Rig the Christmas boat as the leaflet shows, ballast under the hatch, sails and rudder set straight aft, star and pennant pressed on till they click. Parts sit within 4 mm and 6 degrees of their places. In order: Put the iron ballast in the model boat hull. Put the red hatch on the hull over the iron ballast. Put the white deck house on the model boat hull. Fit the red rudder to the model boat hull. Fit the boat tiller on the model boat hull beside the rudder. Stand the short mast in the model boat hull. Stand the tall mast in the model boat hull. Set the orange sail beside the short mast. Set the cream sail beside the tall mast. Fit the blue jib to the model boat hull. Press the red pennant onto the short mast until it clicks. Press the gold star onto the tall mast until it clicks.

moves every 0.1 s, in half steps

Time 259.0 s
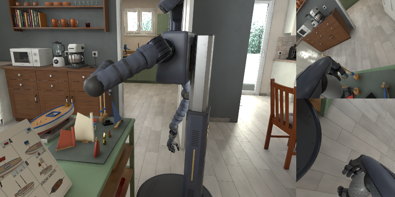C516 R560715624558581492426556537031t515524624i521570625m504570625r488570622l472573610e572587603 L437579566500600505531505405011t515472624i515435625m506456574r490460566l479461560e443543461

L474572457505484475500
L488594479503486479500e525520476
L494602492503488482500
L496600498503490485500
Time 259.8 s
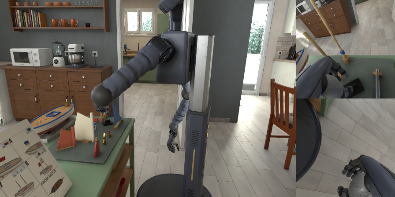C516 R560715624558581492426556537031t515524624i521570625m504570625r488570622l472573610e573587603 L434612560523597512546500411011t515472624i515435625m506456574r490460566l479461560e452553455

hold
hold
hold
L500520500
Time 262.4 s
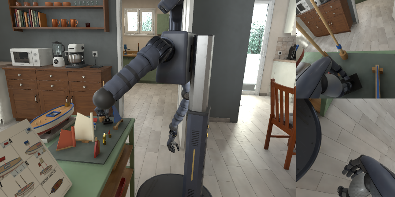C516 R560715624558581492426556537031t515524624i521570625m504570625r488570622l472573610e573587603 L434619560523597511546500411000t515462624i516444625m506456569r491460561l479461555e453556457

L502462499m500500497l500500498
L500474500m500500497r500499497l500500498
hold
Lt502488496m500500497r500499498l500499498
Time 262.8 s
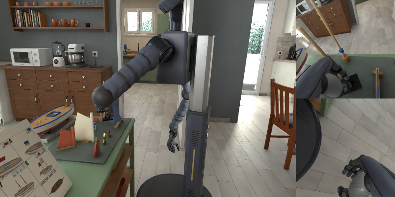C516 R560715624558581492426556537031t515524624i521570625m504570625r488570622l472573610e573587603 L434614560523597511546500411000t514462624i516444625m506456565r490459558l479460553e452554456

hold
L499494498
L492476488500494500500m500499499r500499499l500499499
L485452476500486500500
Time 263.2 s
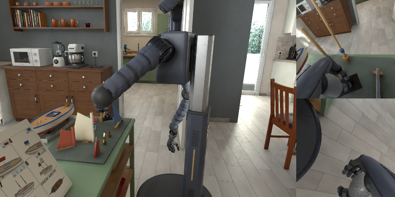C516 R560715624558581492426556537031t515524624i521570625m504570625r488570622l472573610e573587603 L433612559523597512547500412000t515462624i516444625m506456563r490459557l478459551e452553455

L476428463500476500500
L470414452500472500500t503489496r499498499
L463418450500468500500
L457434450500464500500e506458461
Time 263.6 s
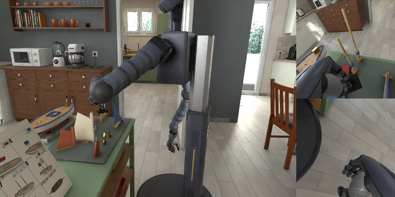C516 R560715624558581492426556537031t515524624i521570625m504570625r488570622l472573610e573587603 L427596550519597516564500423000t515462624i516444625m506455563r490457556l478458551e453545445

L450460453500462500500e507468471
L441482461498462501500
L424496470498462501500
L408498481500464500500
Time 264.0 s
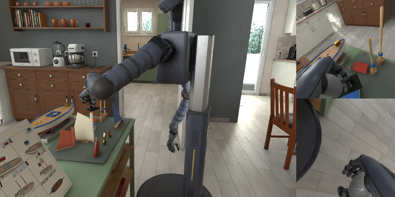C516 R560715624558581492426556537031t515524624i521570625m504570625r488570622l472573610e573587603 L414591542514597521583500444000t515462624i516444625m506455563r490457556l478458551e454541442

L396498491500468500500
L391500498498470501500
L388498501500472503500
L388498501500472503500
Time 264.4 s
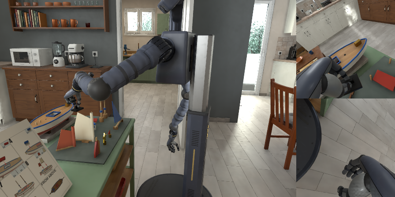C516 R560715624558581492426556537031t515524624i521570625m504570625r488570622l472573610e573587603 L390591541509597523594500465000t515462624i516444625m506455563r490457556l478458551e449544450

L389498502500472503500
L389498502500472503500e463500565
L392496503498472501500
L402498502498474501500
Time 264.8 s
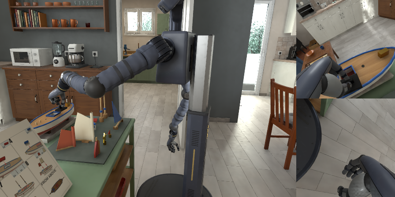C516 R560715624558581492426556537031t515524624i521570625m504570625r488570622l472573610e573587603 L366591541504597525599500485000t515462624i516444625m506455563r490457556l478458551e442545464

L433512502500482503500
L463522500500490503500
L487516500
hold
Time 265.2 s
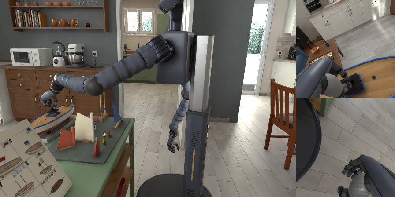C516 R560715624558581492426556537031t515524624i521570625m504570625r488570622l472573610e573587603 L356594541501597525600500493000t515462624i516444625m506455563r490457556l478458551e439546472

L500498500
hold
hold
L501502502500502503500
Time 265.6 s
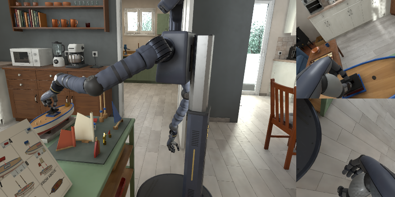C516 R560715624558581492426556537031t515524624i521570625m504570625r488570622l472573610e572587603 L356595541501597525600501493000t515462624i516444625m506455563r490457556l478458551e439546472

L501506502500504503500
L502510499498504501500
L502512499498504501500
L502514499
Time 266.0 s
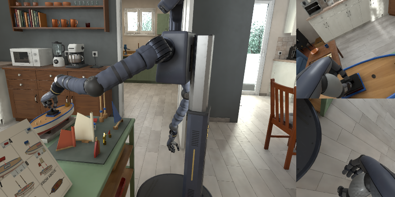C516 R560715624558581492426556537031t515524624i521570625m504570625r488570622l472573610e572587603 L356597541500597524600502491000t515462624i516444625m506455563r490457556l478458551e440547472

L500514500
L501516502
L501518502
L500520500
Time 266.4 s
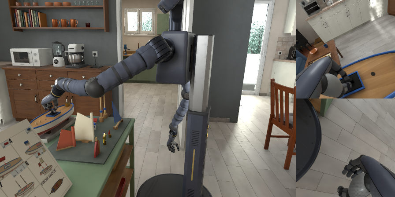C516 R560715624558581492426556537031t515524624i521570625m504570625r488570622l472573610e572587603 L356601542500597524599502490000t515462624i516444625m506455563r490457556l478458551e440548473

L502518499
L502518499
L500516500
L500510500
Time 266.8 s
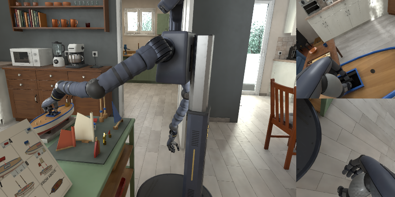C516 R560715624558581492426556537031t515524624i521570625m504570625r488570622l472573610e573587603 L356605541500597524600502490000t515462624i516444625m506455563r490457556l478458551e441550474

hold
hold
hold
L500502500t501494498i501505498
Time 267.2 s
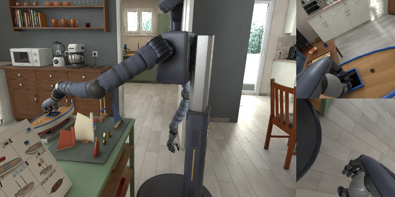C516 R560715624558581492426556537031t515524624i521570625m504570625r488570622l472573610e572587603 L356605541500597524599503490000t515462624i516444625m506455563r490457556l478458551e441550474

Lt500499500i500499500
Lt500501500i500498500
Lt500503500i500497500
Lt500504500i499496500
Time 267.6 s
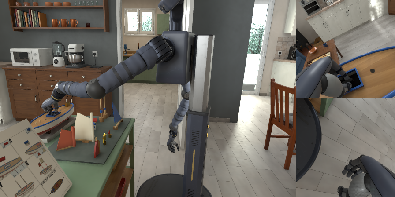C516 R560715624558581492426556537031t515524624i521570625m504570625r488570622l472573610e572587603 L356605541500597524599503490000t515462624i517444625m506455563r490457556l478458551e441550474

hold
Lt500505500i499495500
Lt500506501i499494501
hold
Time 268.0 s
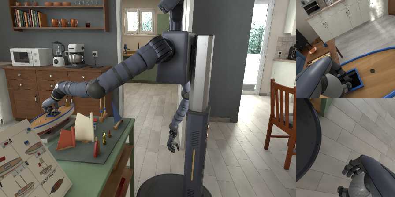C516 R560715624558581492426556537031t515524624i521570625m504570625r488570622l472573610e572587603 L356605542499597524599503490000t515463623i516444624m506455563r490457556l478458551e441550474

Lt500507501i499493501
Lt500508501i499492501
Lt500509502i499491502
Li499490502
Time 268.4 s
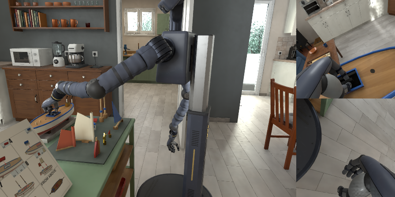C516 R560715624558581492426556537031t515524624i521570625m504570625r488570622l472573610e572587603 L356605542499597524599503490000t515463623i517444624m506455563r490457556l478458551e441550474

Lt501510502
Lt500511502i498489503
L500494500t500512502i498488503
L501474502t500513503i498487503
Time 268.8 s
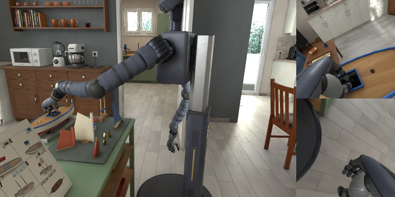C516 R560715624558581492426556537031t515524624i521570625m504570625r488570622l472573610e572587603 L356604542500597524599503490003t516465624i516440625m506455563r490457556l478458551e441549474

L501462502
L500460500t500510501
L502470499t500503500i500501500
Lt500495499i501507499m500500502r500501502l500501501
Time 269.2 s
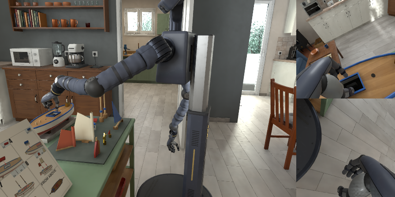C516 R560715624558581492426556537031t515524624i521570625m504570625r488570622l472573610e573587603 L357597542500597524599503490017t516475625i515432627m506455563r490457556l478458551e440547472

Lt500492499m500501507r500502506l501502505
Lt499493499i500505499m500501505r500502504l500501504
Lm500501507r500501507l500501503
Lt499500500i500499500m500500505
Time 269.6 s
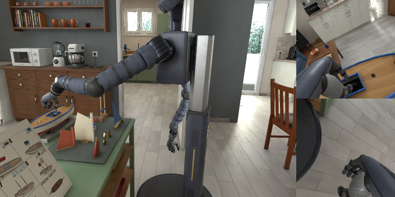C516 R560715624558581492426556537031t515524624i521570625m504570625r488570622l472573610e573587603 L357597542500597524599503490005t515468624i515438626m507456570r490459563l478460555e440547472

Lt500510502i500488502m499501514r500501503
Lt500526502i503472502m498488535r500500501l501500501
Lt500537499i506469500m497460549r500500501l501500502
Lt500534497i505471497m500439539r500500502
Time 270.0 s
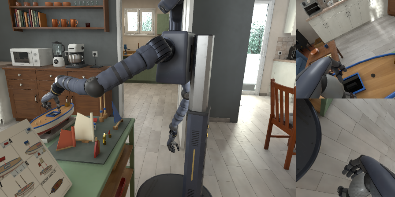C516 R560715624558581492426556537031t515524624i521570625m504570625r488570622l472573610e573587603 L357597542500597524599503490061t515497626i519409628m504434617r490459565l479461557e440547472

Li506481496m502456518l500500502
Lm502475502l500500502
Lm501490499
Lm500493500
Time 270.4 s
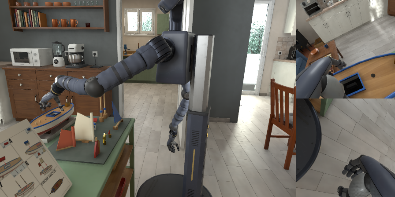C516 R560715624558581492426556537031t515524624i521570625m504570625r488570622l472573610e572587603 L357597542500597524599503490096t515512623i524396625m506396625r490460566l478461559e440547472

Ll501500501
hold
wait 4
L510492505498508501500t500490502i500505501m500506500e498492491
L522486513497518503500t500484501i500511500m500512500e498490486
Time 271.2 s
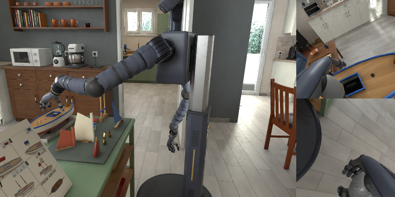C516 R560715624558581492426556537031t515524624i521570625m504570625r488570622l472573610e572587603 L357596542500597523599503488096t515510624i524398626m506395625r490460566l479461560e440547472

L534480521497526503500m500512500e500490482
L545478528495532504500t500497500i500506499m500511500
L550478531495534504500t500499500i500501499m500505500
L553482531494536502500t500497500m501500500
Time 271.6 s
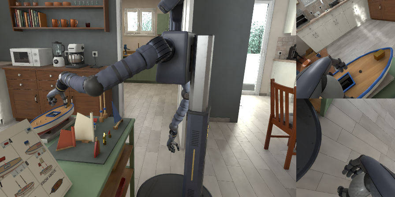C516 R560715624558581492426556537031t515524624i521570625m504570625r488570622l472573610e573587603 L366592547502598520594505467075t515499625i524408626m506409625r490460566l479461560e440545468

L557486533494536502500t500491500i500502500m501500500r500500498l500500499
L559486536494536505500t500498500m500502500r500500499l500501500
L564492538495536504500t500502500m500502500l500501500
L568498540494536502500r500500501l500500501
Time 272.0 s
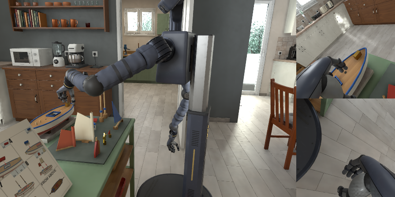C516 R560715624558581492426556537031t515524624i521570625m504570625r488570622l472573610e573587603 L379589555503599515582506443069t515494625i524410626m507410625r490460565l479461559e441544466

L569500541494536502500
L567502542494536502500
L562510539495536504500
L558516535495536504500
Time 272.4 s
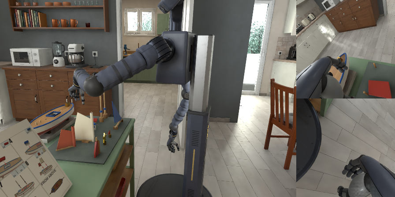C516 R560715624558581492426556537031t515524624i521570625m504570625r488570622l472573610e573587603 L393590563504599510563505423071t515496624i524410626m507410625r490460566l479461560e441545467

L551528530494536502500e496502514
L543538526494536502500
L534552521494536505500
L527564516494536505500
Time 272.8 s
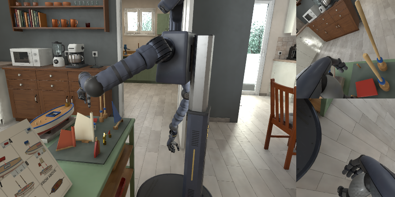C516 R560715624558581492426556537031t515524624i521570625m504570625r488570622l472573610e573587603 L403598568502600504540502409071t515496624i524410626m507410625r490460566l479461560e440547470

L516574510495534504500
L508578504497530503500
L503566503497524503500
L501546502497516503500
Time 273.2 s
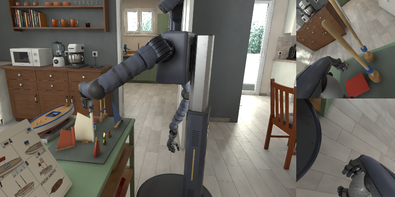C516 R560715624558581492426556537031t515524624i521570625m504570625r488570622l472573610e573587603 L405614570501600500519500402071t515496624i524410626m507410625r490460566l479461560e442551476

L500522500
L499506498500502500500
L500498500
hold
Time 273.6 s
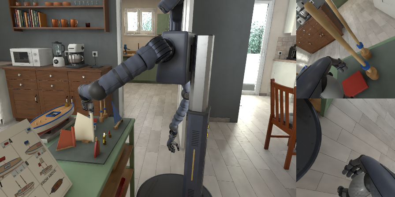C516 R560715624558581492426556537031t515524624i521570625m504570625r488570622l472573610e573587603 L405617570500600500516500401071t515496624i524410626m507410625r490460566l479461560e442552477

hold
hold
L500520500
L502540499498498501500
L502544499
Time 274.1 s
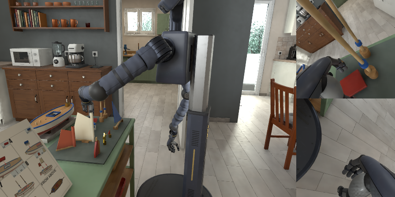C516 R560715624558581492426556537031t515524624i521570625m504570625r488570622l472573610e573587603 L405621570500600499516499401071t515496624i524410626m507410625r490460566l479461560e443554478

L500534500
L500518500
hold
hold
Lt500496500i500503500m500504500
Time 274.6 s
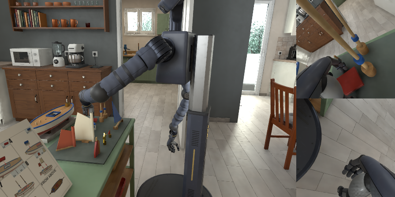C516 R560715624558581492426556537031t515524624i521570625m504570625r488570622l472573610e573587603 L405625570500600499517499401071t515496624i524410626m507410625r490460566l479461560e444555479

Lt500495500i500504500m500505500
Li500504500m500505500
Lt500496500i500504500m500505500
Lt500496500i500504500m500505500
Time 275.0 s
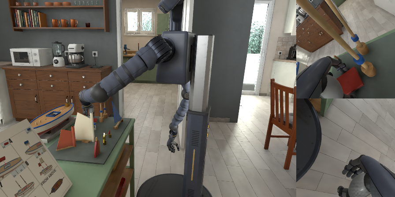C516 R560715624558581492426556537031t515524624i521570625m504570625r488570622l472573610e573587603 L405625570500600499517499401061t515491624i523415626m507416625r490460566l479461560e444555479

Lt500496500i500505500m500505500
Lt500496500i500505500m500505500
Lt500496500i500505500m500505500
Lt500501500i500505500m500501500
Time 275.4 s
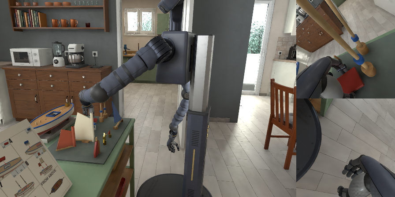C516 R560715624558581492426556537031t515524624i521570625m504570625r488570622l472573610e573587603 L405625570500600499517499401052t515488625i523421626m507421626r490460566l479461560e444555479

Li500501500
Lt500494500i500501500m500503499r500500499l500500499
Lt501487499i500503500m500506499r500500497l501500497
L500498500t501483498i500506499m499508498
L500486500t501485498r500500497l501499497
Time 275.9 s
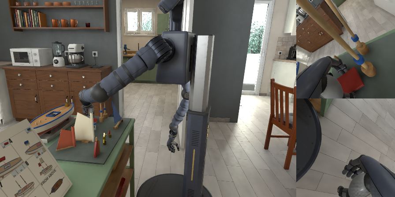C516 R560715624558581492426556537031t515524624i521570625m504570625r488570622l472573610e573587603 L405625570500600499517499401049t515486624i524422626m506422625r490460564l479461557e444555479

L500470500t501485498i499509499m499510498r500500497l501500497
L500464500l501500498
L500468500m500509498r500500497l500500498e491482489
L500480500
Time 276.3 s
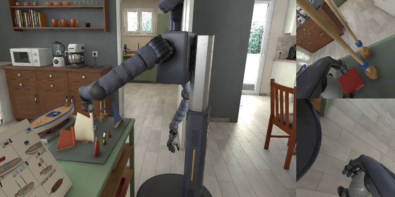C516 R560715624558581492426556537031t515524624i521570625m504570625r488570622l472573610e573587603 L405618570499600499517499401049t515487624i523422626m506423625r490460560l479461554e442553477

Lt500484498i500507499r500499497l500500498
L500500500
Lr500499498l500499498
L500496500
L500476500500492500500
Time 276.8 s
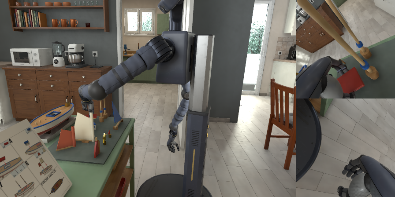C516 R560715624558581492426556537031t515524624i521570625m504570625r488570622l472573610e572587603 L405618570500600499517499401049t515487624i524423626m506423625r490459558l478460552e442552477

L499454498500482500500i499507499r500499499l500499499
L493434495500472500500
L487428490500464500500
L476432487500462500500r499499499
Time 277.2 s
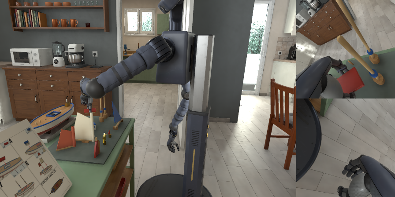C516 R560715624558581492426556537031t515524624i521570625m504570625r488570622l472573610e572587603 L403605569500600499535499406049t515487624i523423626m506423625r490458557l478459551e441548473

L466444482500462500500
L452456475500462500500
L444468468500462500500
L435482463500462500500
